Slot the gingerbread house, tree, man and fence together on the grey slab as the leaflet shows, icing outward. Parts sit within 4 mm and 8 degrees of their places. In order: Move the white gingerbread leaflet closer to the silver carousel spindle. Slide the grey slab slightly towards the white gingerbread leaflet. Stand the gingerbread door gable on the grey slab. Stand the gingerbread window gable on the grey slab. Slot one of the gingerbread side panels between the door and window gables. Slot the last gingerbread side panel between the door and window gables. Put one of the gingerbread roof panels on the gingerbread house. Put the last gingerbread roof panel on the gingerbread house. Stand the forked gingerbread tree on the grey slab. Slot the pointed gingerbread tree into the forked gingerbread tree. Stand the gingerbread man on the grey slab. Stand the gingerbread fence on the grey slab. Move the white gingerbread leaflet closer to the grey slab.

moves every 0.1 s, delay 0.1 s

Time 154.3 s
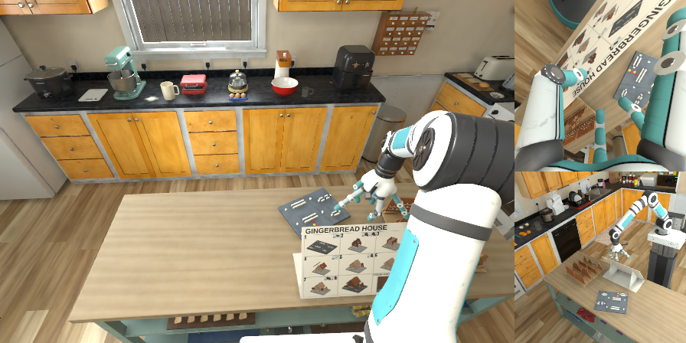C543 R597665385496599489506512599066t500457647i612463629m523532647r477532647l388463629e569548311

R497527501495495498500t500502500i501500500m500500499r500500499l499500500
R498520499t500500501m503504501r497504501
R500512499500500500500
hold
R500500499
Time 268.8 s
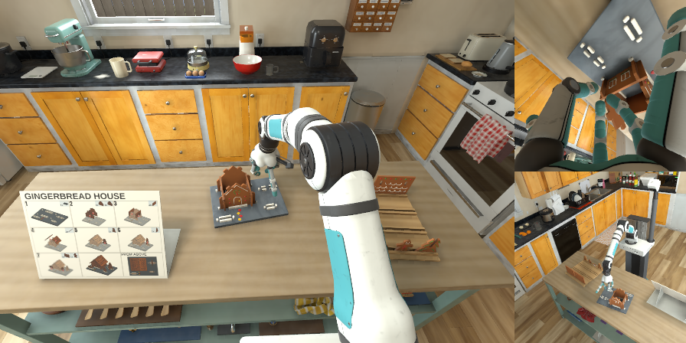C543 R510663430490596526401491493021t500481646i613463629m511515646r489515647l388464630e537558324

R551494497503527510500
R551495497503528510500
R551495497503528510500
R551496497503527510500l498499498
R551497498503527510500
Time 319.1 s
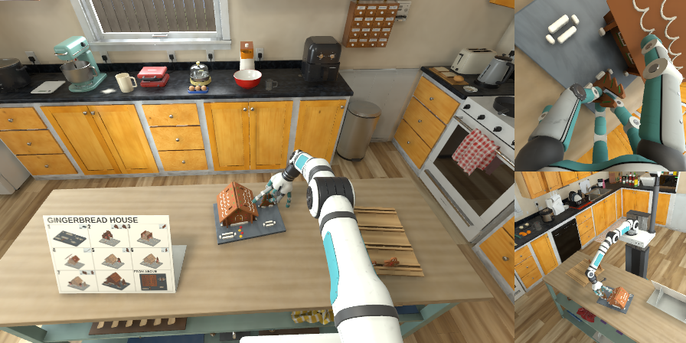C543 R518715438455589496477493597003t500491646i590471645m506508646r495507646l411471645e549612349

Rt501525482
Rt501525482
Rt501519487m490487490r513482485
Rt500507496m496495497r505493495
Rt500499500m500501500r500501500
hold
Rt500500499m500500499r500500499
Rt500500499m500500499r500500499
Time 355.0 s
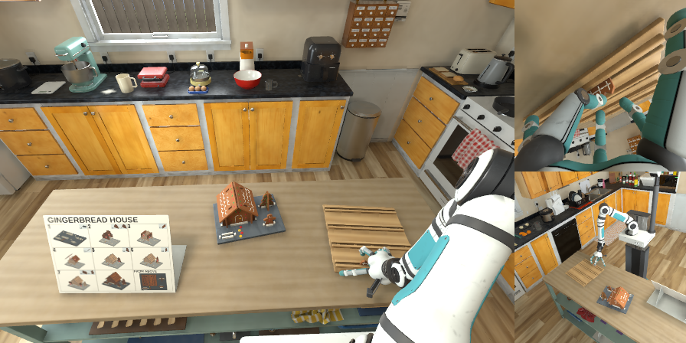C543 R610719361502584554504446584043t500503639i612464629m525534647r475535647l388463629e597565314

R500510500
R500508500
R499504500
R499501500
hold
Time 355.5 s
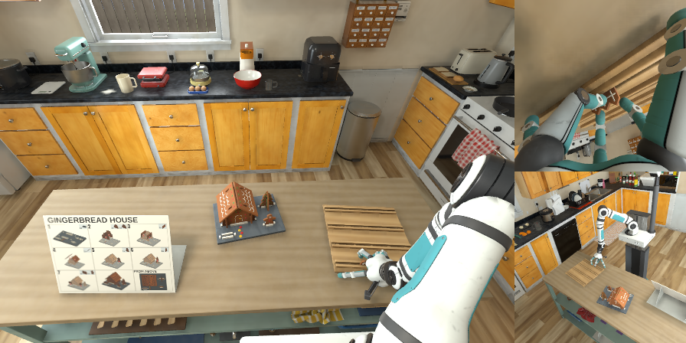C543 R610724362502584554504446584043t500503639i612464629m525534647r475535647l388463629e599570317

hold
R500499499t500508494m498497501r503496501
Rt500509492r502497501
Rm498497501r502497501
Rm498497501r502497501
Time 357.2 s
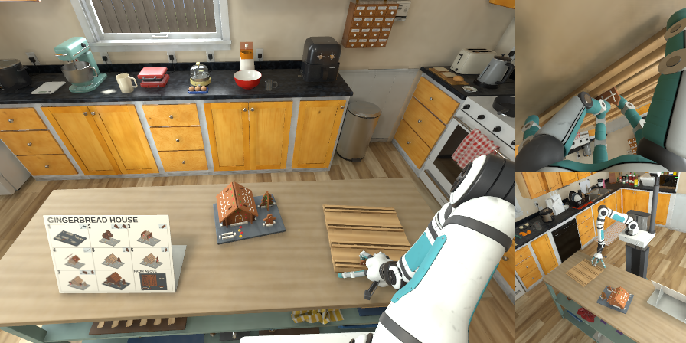C543 R610724362502584554504446584033t500513632i612464629m518525649r483525649l388463629e599570317

Rt500496503
hold
R500493499
R498484499t500504496
R488479500t500506493
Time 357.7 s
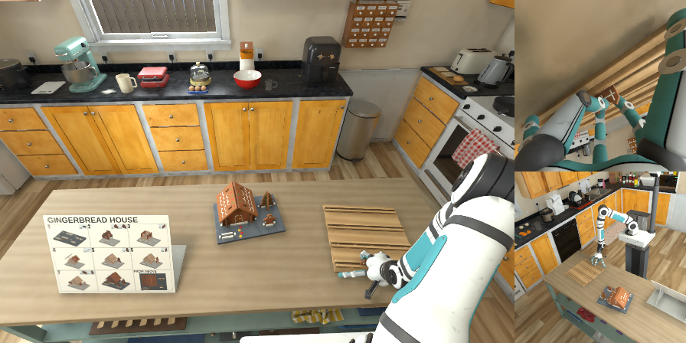C543 R610722362502584554504446584028t500509635i612464629m517523649r483523649l388463629e599569316

R475478502t500508491
R462480504500499500500t500509491
R453483505500498500500m499496499
R449486506500497500500t500506496r501495499
R448487506500497500500
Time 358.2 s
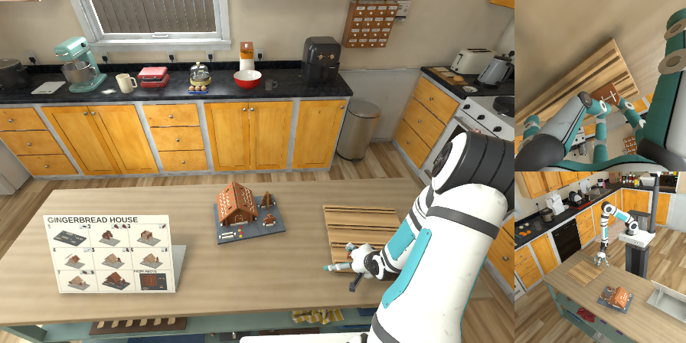C543 R592711364501585553502447584034t500514629i612464629m517525650r484525649l388463629e585559316

R448489506501497500500
R447490506501496500500
R447491507500496501500
R448492506500496501500
R448493507500496500500
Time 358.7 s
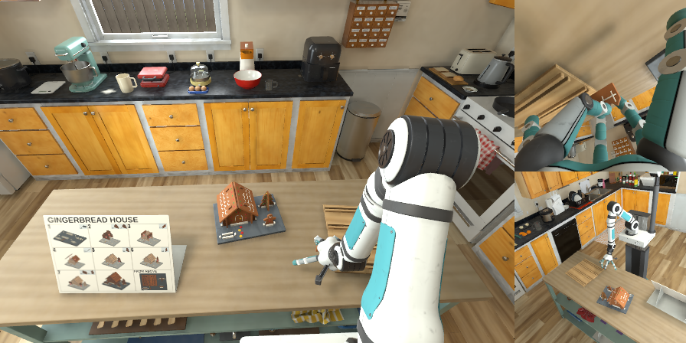C543 R563706367498584554497446584035t500515629i612464629m517526650r483525650l388463629e563553319

R448494507500496500500
R448494508500496501500
R448495509500496501500
R448496509500496501500
R448497509500496500500
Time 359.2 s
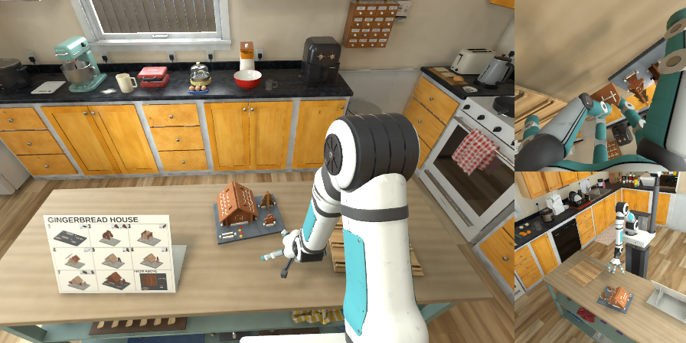C543 R533703372495585553491447584035t500516629i612464629m517526650r483525650l388463629e543551318

R448497510500496500500
R448498510500496501500
R449500511500496501500
R449501512500496501500
R449503514500496500500
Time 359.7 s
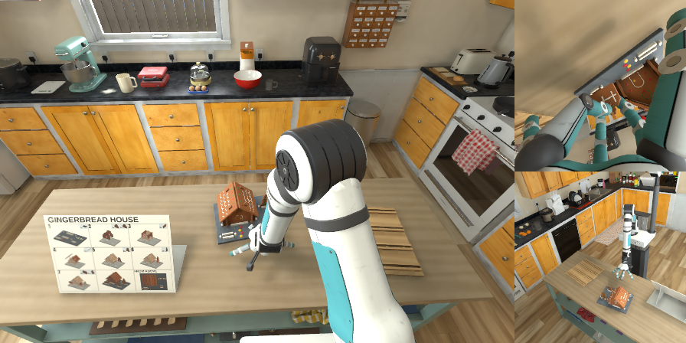C543 R504703377491585552485447583035t500516629i612464629m517525650r483525650l388463629e526553315

R451505515500496500500
R453509517500497501500
R456512518500498501500
R466516519
R477518518
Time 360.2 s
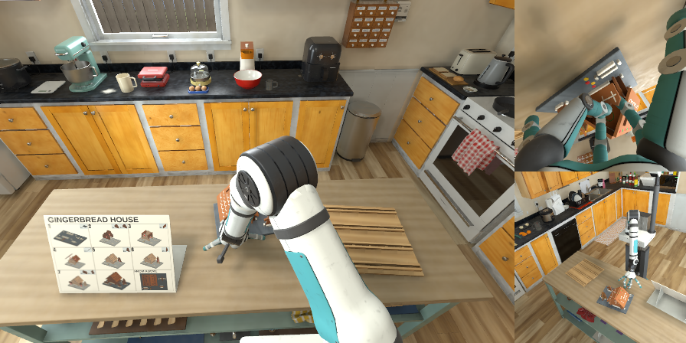C543 R478709386488585551481447583036t500516629i612464629m517526650r483525650l388463629e512562317

R488517513
R496514507
R500508503
hold
hold
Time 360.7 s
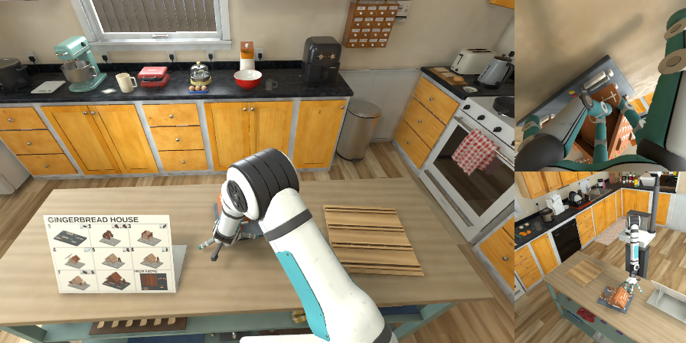C543 R473717392488585551481447583036t500516629i612464629m517526650r483525650l388463629e507572322

R501499499500499500500
hold
hold
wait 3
R503498499
hold
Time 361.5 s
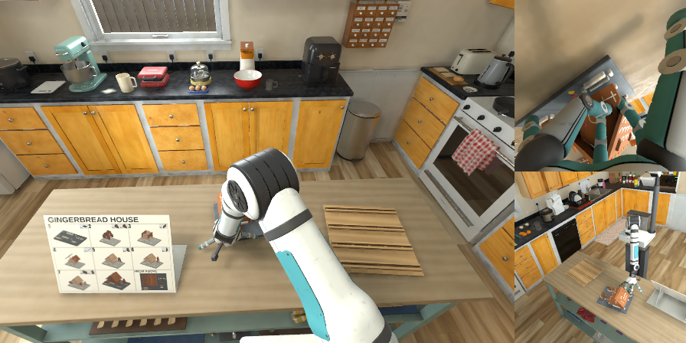C543 R473717392488585551480447583036t500516629i612464629m517526650r483526650l388463629e507572322

hold
hold
hold
R503500498500499501500
R503501498500498502500
R503502498
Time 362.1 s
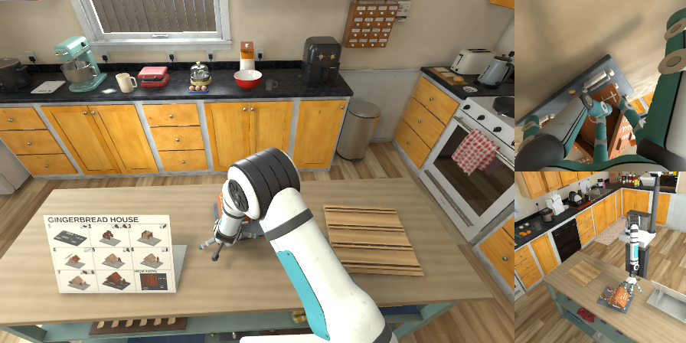C543 R473717392487585551480447583036t500516629i612464629m517526650r483526650l388463629e508572323

R502503498
R501504499
R500504499
R501504499
R501504499
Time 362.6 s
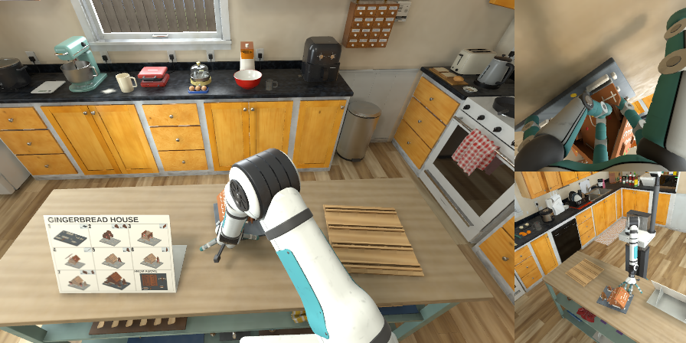C543 R474719391486585551480447582036t500516629i612464629m517526650r483526650l388463629e508573324

R501504499
R501504499
R501504499
R502504500
R502504500
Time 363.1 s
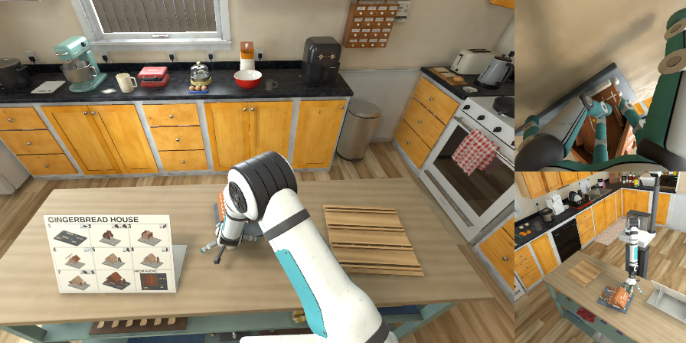C543 R473722391486585551480447582036t500516629i612464629m517526650r483526650l388463629e507576325

R502503499
hold
hold
hold
Rt500487512m503504500r497503500
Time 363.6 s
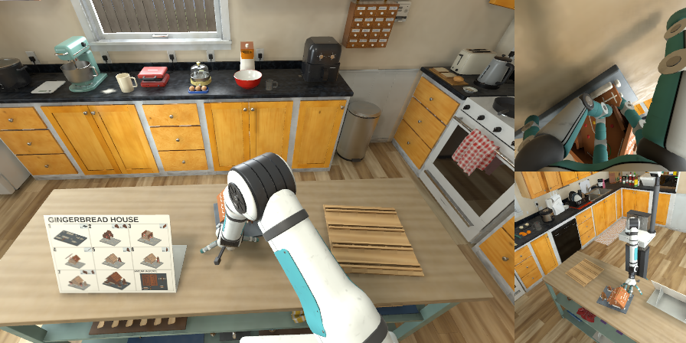C543 R473723392486585551480447582036t500517628i612464629m517526650r483525650l388463629e507577325

Rm502503500
Rt500487511m502503499r497503499
R501499499t500490507m503504499r498503499
Rt500497502m503503499r498503499
Rt500501499r498503499
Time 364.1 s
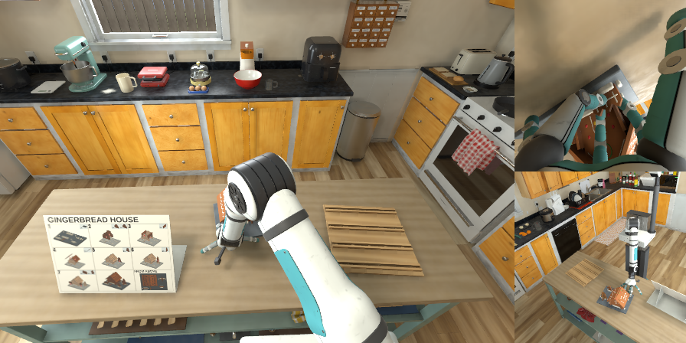C543 R474723392486585551480447582032t500502641i612464629m520529649r480528649l388463629e507577325

Rt500504496m503503499r498503499
Rt500503497r498503499
Rt500501499m503503499r497503499
Rm502502499r497503499
Rt500499501
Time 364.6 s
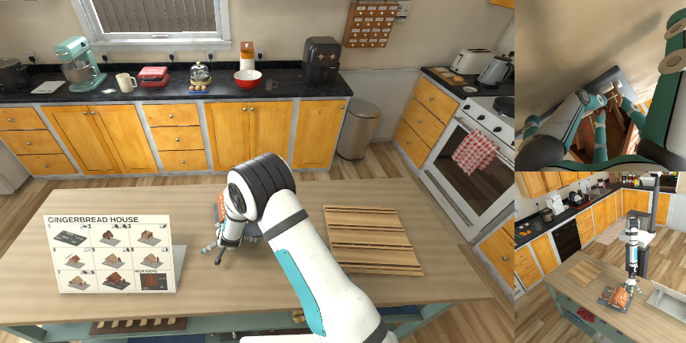C543 R474723391486585551480447582041t500504638i612464629m524533648r476533647l388463629e507577325

hold
Rt500487505m491487500r509488500l499500500
Rt500466508m493490500r507490500
R501499498t500470505m497495499r504495499
R501499497t500475502m502504499r498503499
R502499496500500500500t500474503m505508500r495507500
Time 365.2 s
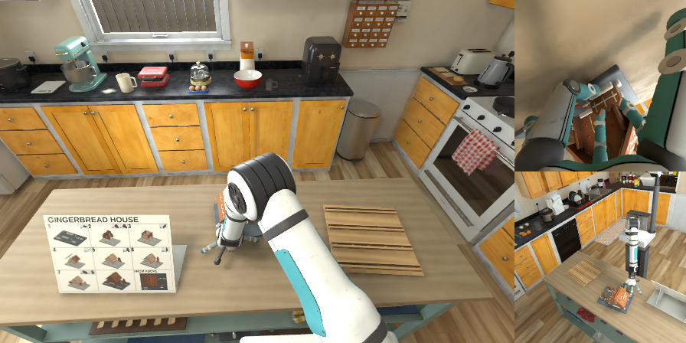C543 R473723392485585551480447582038t500482643i612464629m519525647r481525647l387463629e507577325

R502491497t500481502m506508500r494508500
R502482495t500491501
R503474490t500499500
R503468485498499501500t500501500
R497463480494499505500
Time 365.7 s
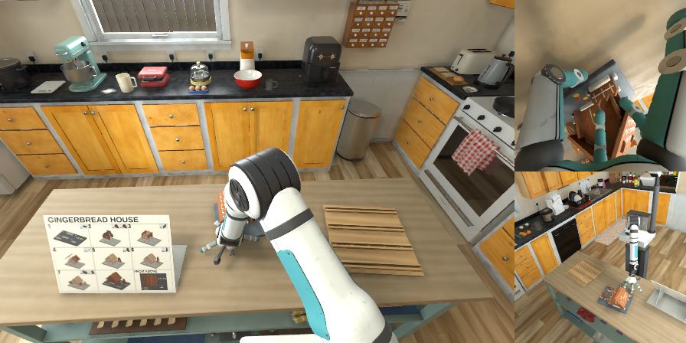C543 R474716389485585551480447582070t500456647i612464629m525534647r475534647l387463629e508571322

R491462476489499508500
R488468479488498507500
R488477484489498505500
R489482486489498504500
R489481487488499504500
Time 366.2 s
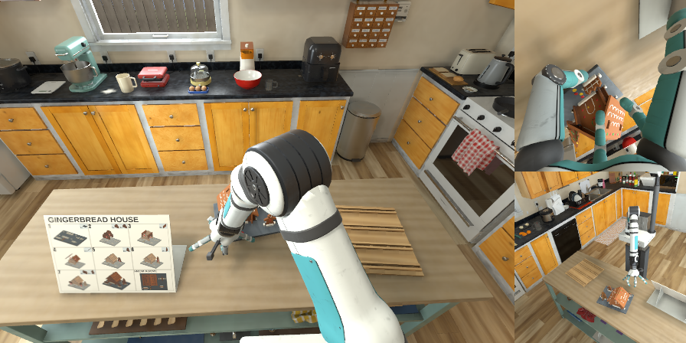C543 R469699378475590536482459590070t500457647i612464629m525535647r475535647l387463629e515556312

R488473486485499503500
R488465484481499502500
R492460485479500499500
R498460489478500495500
R506461495479502490500
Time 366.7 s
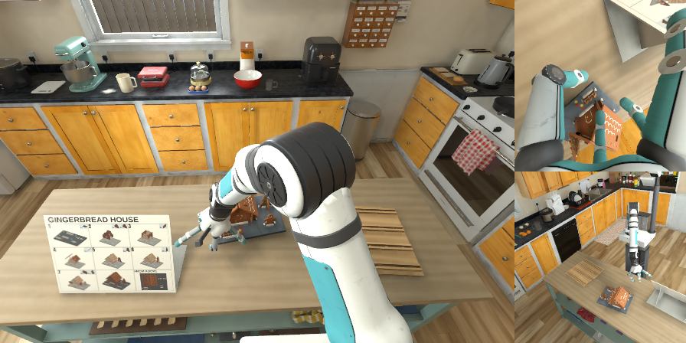C543 R463684369472596507482488598070t500457647i612464629m525535647r475535647l387463629e520550307

R513461500481503487500
R516459506485505484500
R517459512488506483500
R510465519493505487500
R500474525499504493500
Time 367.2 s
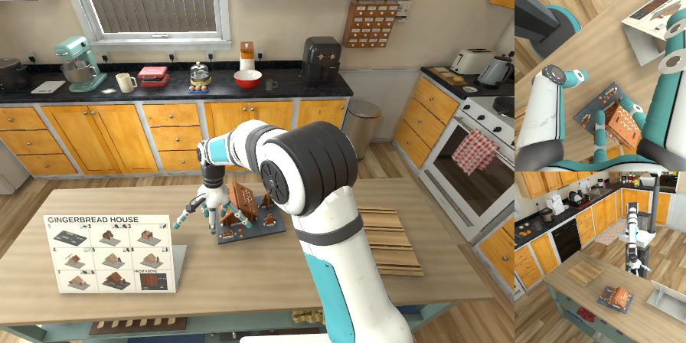C543 R469662370496597478491522597070t500457647i612464629m525535647r475535647l387463629e520551309

R495482524502502497500
R494489518503501500500
R496494510
hold
hold
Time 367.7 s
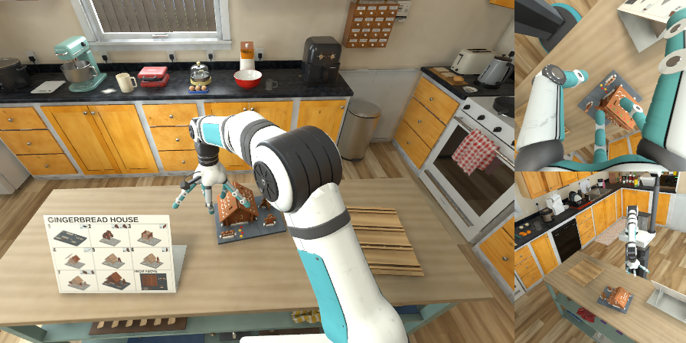C543 R467654381501598479497521598070t500457647i612464629m525535647r475535647l387463629e518555313

hold
B500503500
B500510500
B499518500
B499526499
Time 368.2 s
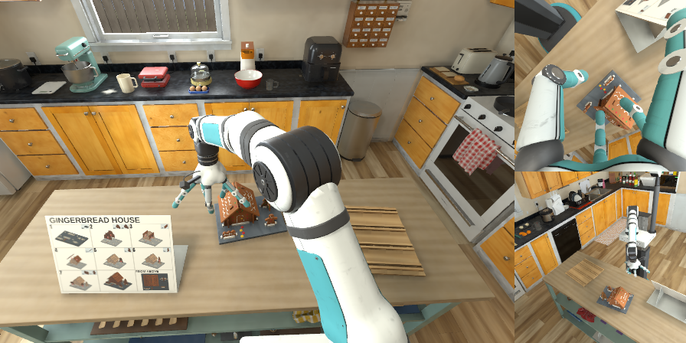C543 R466654381500598479496521598070t500457647i612464629m525535647r475535647l387463629e518555313

B499533499
B499540499
B499545499
B499550499
B498553499
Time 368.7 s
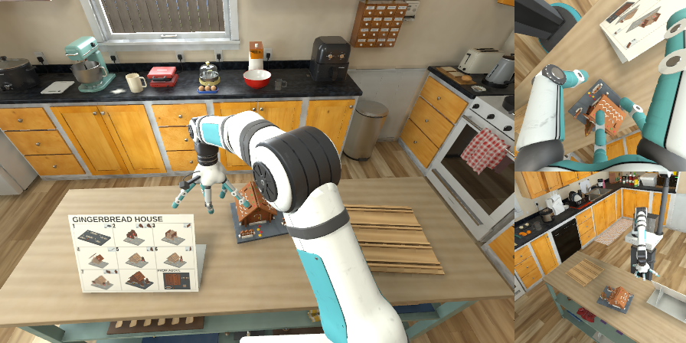C543 R467654381501598479497521598070t500457647i612464629m525535647r475535647l387463629e520555314

B498556499
B498557499
B499558499
B499557499
B498554499
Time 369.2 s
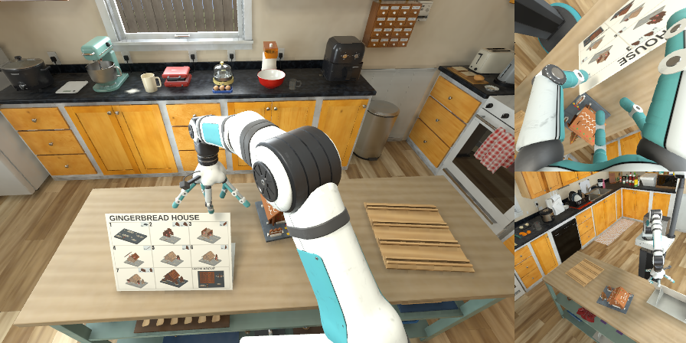C543 R467654381501598479497521598070t500457647i612464629m525535647r475535647l387463629e521555314

B498551499
B499547500
B499542500
B499535499
B499528499
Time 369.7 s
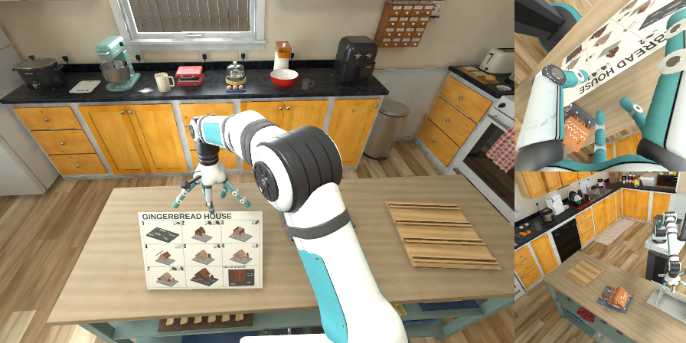C543 R468654381501598479497521598070t500457647i612464629m525535647r475535647l387463629e521555314

B499521500
B500513500
hold
hold
hold
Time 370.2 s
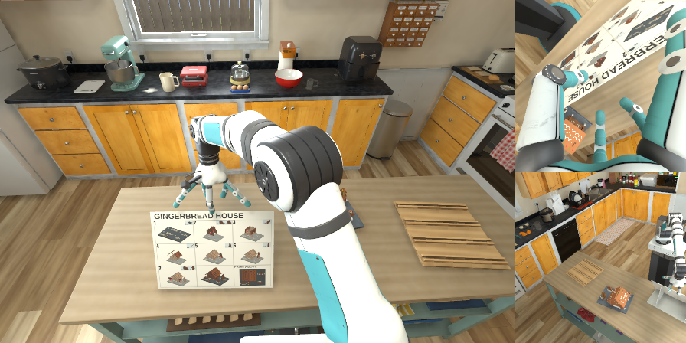C543 R468654381501598479497521598070t500457647i612464629m525535647r475535647l387463629e519555313

hold
hold
hold
hold
hold
